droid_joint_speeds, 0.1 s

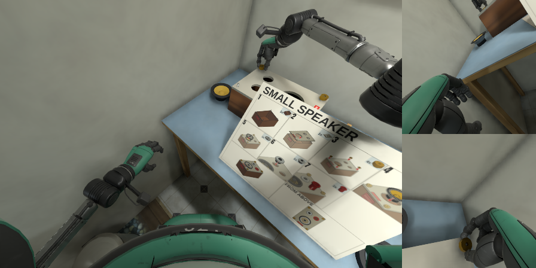R joints 88 29 -83 43 75 -51 12, 736 -276 151, 0 -1 -100, 100 8 0, 4, tips 3 31 124, 25 57 126, 6 44 69, -10 41 62, -22 41 56. L joints -32 33 -7 128 14 -22 7, 369 166 -6, 39 -15 -91, -84 35 -41, 46, tips 15 -17 124, 21 -77 125, 4 -77 125, -13 -77 121, -27 -79 109. Torso joints 263. Base. Head 0 50. Camera 122 -10 527, 56 1 -83, 0 -100 -1

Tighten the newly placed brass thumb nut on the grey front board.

[0.00, 0.01, 0.00, 0.02, 0.00, 0.00, 0.01, 1.00, 0.011, 0.004, -0.001, -0.014, -0.003, -0.001, 0.000, 0.000, 0.000, 0.000, 0.000, 0.000, 0.000, 0.000, 0.000, 0.00, -0.01, 0.00, 0.01, -0.01, 0.00, 0.00, 0.52, 0.000, 0.000, 0.000, 0.000, 0.000, 0.000, 0.000, 0.000, 0.000, 0.000, 0.000, 0.000, 0.000, 0.000, 0.000, 0.000, 0.000, 0.000, 0.00, 0.00, 0.00]
